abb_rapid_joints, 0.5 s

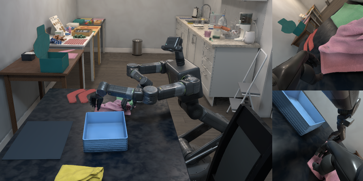R joints 104 -4 -90 96 47 -96 87, 500 130 807, 11 -11 -99, 99 14 10, 25, tips 16 29 123, 21 68 125, 4 70 125, -13 70 122, -28 72 109. L joints 101 18 -80 44 114 -65 -65, 712 77 813, 16 -6 -99, -14 99 -9, 29, tips 15 -25 124, 21 -69 126, 4 -69 125, -12 -70 122, -28 -71 109. Torso joints 133. Base. Camera 844 1811 1632, -21 -90 -37, -98 22 2
T_ROB_R: MoveAbsJ [104.1,-4.0,-90.4,95.7,47.2,-96.4,87.2], vmax, fine, tool0;
T_ROB_R: g_MoveTo 25.4;
T_ROB_R: Set_thumb [15.7,28.6,123.2];
T_ROB_R: Set_index [21.0,68.4,124.9];
T_ROB_R: Set_middle [3.9,69.5,124.7];
T_ROB_R: Set_ring [-12.6,70.1,121.5];
T_ROB_R: Set_little [-28.0,72.0,109.5];
T_ROB_L: MoveAbsJ [100.8,18.1,-79.6,44.4,113.5,-65.5,-64.9], vmax, fine, tool0;
T_ROB_L: g_MoveTo 28.7;
T_ROB_L: Set_thumb [14.8,-25.1,124.2];
T_ROB_L: Set_index [20.9,-68.7,125.6];
T_ROB_L: Set_middle [3.7,-68.9,125.4];
T_ROB_L: Set_ring [-12.5,-69.6,121.7];
T_ROB_L: Set_little [-27.5,-71.5,109.4];
Set_torso [133.0];
Set_base [0.0,0.0,0.0];

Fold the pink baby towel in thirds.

T_ROB_R: MoveAbsJ [103.6,-12.3,-91.8,84.6,51.2,-108.0,93.8], vmax, fine, tool0;
T_ROB_R: g_MoveTo 21.4;
T_ROB_R: Set_thumb [15.1,27.7,124.0];
T_ROB_R: Set_index [21.0,68.0,126.0];
T_ROB_R: Set_middle [3.9,67.5,125.0];
T_ROB_R: Set_ring [-12.6,68.1,121.5];
T_ROB_R: Set_little [-27.0,70.0,109.5];
T_ROB_L: MoveAbsJ [98.8,17.5,-79.4,43.6,113.0,-64.1,-66.1], vmax, fine, tool0;
T_ROB_L: g_MoveTo 28.8;
T_ROB_L: Set_thumb [15.0,-25.0,124.3];
T_ROB_L: Set_middle [3.7,-68.4,125.5];
T_ROB_L: Set_ring [-12.5,-69.0,121.6];
T_ROB_L: Set_little [-27.5,-71.0,109.4];
